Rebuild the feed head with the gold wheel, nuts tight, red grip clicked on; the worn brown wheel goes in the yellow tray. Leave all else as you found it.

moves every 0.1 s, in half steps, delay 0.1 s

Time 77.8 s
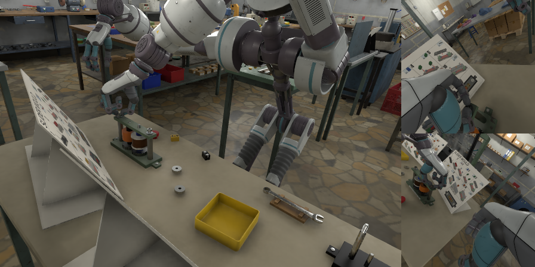C528 R400576535499600501463500407051t521522653i530593655m506594654e454573650 L437599461500600501598500521000t524455633i530429636m509444579e549471447

L503508503498424498500e476536477
L503506503500408500500e464558469
L503506503500400500500e451578466
L501506506498398500500e440598469
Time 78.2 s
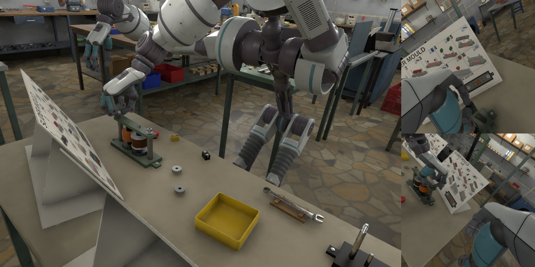C528 R400576535498600501463500407051t521522653i530593655m506594654e454573650 L438600461500600501573499568000t525456633i530429636m509444578e544478443

L499506506498394498500e430618473
L497506507500392498500e427638476
L497504507500392498500e430652481
L497504507500392498500t502487494i500514492e435660492
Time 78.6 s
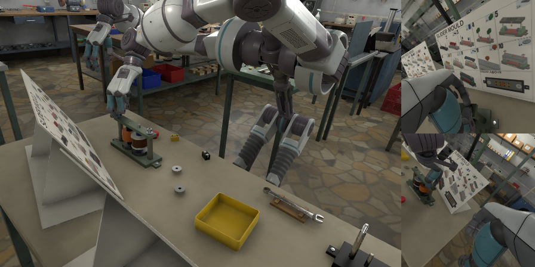C528 R400576535498600501463500407051t521522653i530593655m506594654e454573650 L438600462499600501495499600000t524456633i530429636m509444578e528509435

L495506505499390496500e439634520
L497506503499388496500e449572546
L497506503499410496500e465514553
L497508503500442498500e479466554
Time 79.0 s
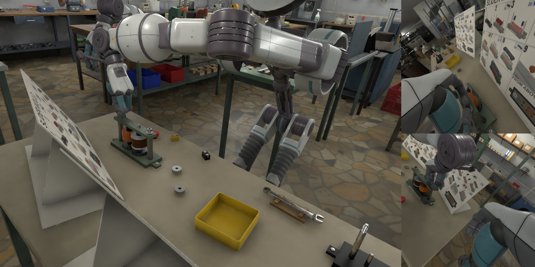C528 R400576535498600501463500407051t521522653i530593655m506594654e454573650 L438600462499600501431499573000t524456633i529429636m509444578e520526438

L498508502500462498500e482424576
L498508502500466498500e486414591
L498506500500470498500e490434582
L498506500500482500500e493468549
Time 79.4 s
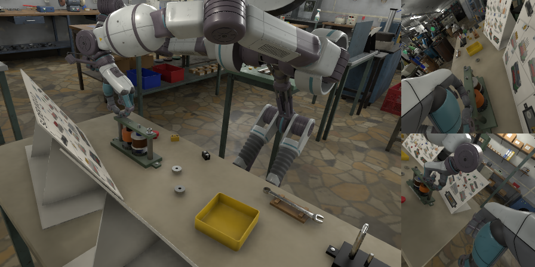C528 R400576535498600501463500407051t521522653i530593655m506594654e454573650 L438600463500600501409500542000t524456633i529429636m509444578e516510457

hold
hold
hold
Lt501491496i500510495
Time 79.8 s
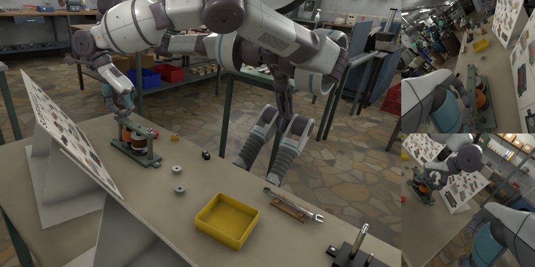C528 R400576535498600501463500407051t521522653i530593655m506594654e454573650 L438599463500600501407500537000t524456633i529429636m509444578e516509459

L500504500500508498500t501497499i500503499
L502504500500544498500t500501500i501500500e513504466
L502504500500584500500i500499500e526514424
L502504498502606500500t500502500e538532395
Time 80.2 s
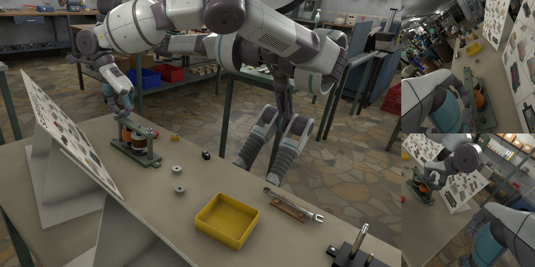C528 R400576536499600500463500407051t521522653i530593655m506594654e454573650 L438600463501600500417501556000t524456633i530429636m509444578e516509457

L502502498502610502500t500502500i500498500e542550386
L502502498500610502500t500504500i500496500e550570378
L500500498500610502500i501496500e559576380
L500498498501610504500t500502500i500497500m500500501
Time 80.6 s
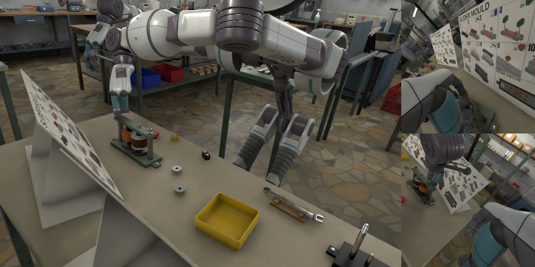C528 R400576535498600500463500407051t521522653i530593655m506594654e454573650 L438600462502600501493499600006t524460633i529425636m509444578e528522428

L502500498501610504500i498498499m500501506e575522407
L502496498501610504500m500500507
L499500496500610502500m500500507
L499500496502608502500i499500500m500500507e585520423
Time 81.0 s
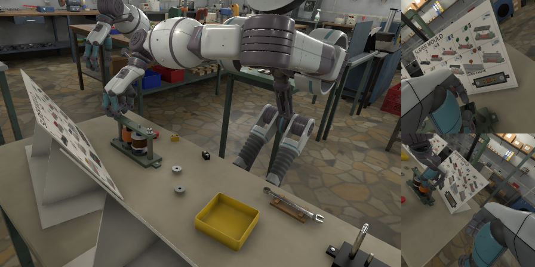C528 R400576535498600500463500407051t521522653i530593655m506594654e454573650 L438600462501600500559499581007t524461633i528423635m509445584e540525414

L499500496502604502500t500499500m500501506
L499498496503596503500m500501505e569534443
L500502498505586503500
L498500498504578501500e538532469
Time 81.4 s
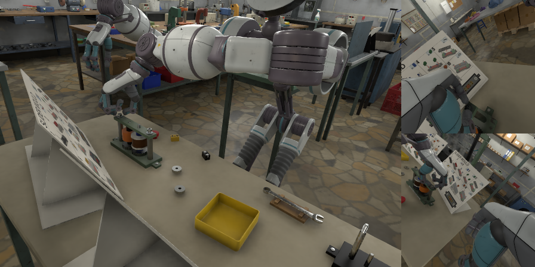C528 R400576535498600501463500407051t521522653i530593655m506594654e454573650 L438600461501600499599499513006t524460633i527423635m509446592e557532399

L496500499504574501500
L496500499502572502500
L498502498502570502500
L498500498502568500500e490546500
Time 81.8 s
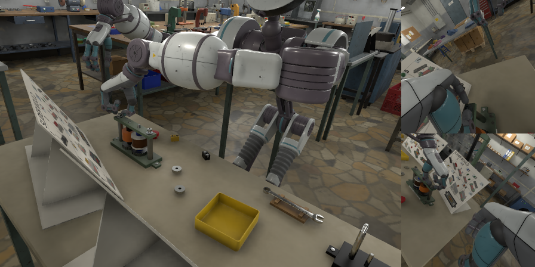C528 R400576535498600501463500407051t521522653i530593655m506594654e454573650 L437600461500600499592499461005t524460633i527423635m509446592e560540396

L498502500502568500500e483542506
L498500502502568500500
L498500502502574498500e460554523
L498500502502580498500
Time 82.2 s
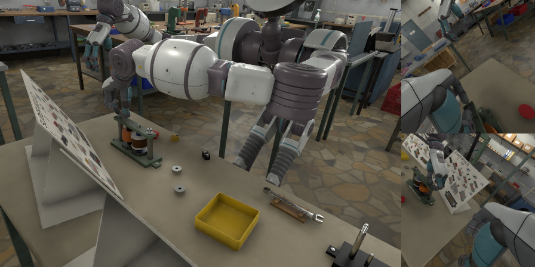C528 R400576535498600501463500407051t521522653i530593655m506594654e454573650 L437600461500600499561500421005t524460633i527423635m509446592e554550399

L497502503502588498500e431534550
L497502503500598498500
L497500505500606498500
L500502508499608496500e404484594
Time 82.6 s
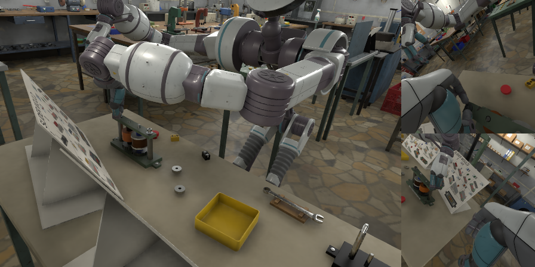C528 R400576535498600501463500407051t521522653i530593655m506594654e454573650 L436600461499600501496501400005t524460633i527423635m509446592e538556412

L500500508497608497500e410456598
L501496506497608497500e415456603
L503498505497598497500
L501498504497560497500
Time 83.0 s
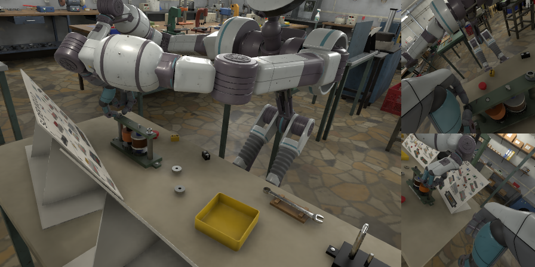C528 R400576535498600501463500407051t521522653i530593655m506594654e454573650 L437600463499600502428501430005t524460633i527423635m509446592e522550430

hold
L502500498498504498500
L502500498
hold
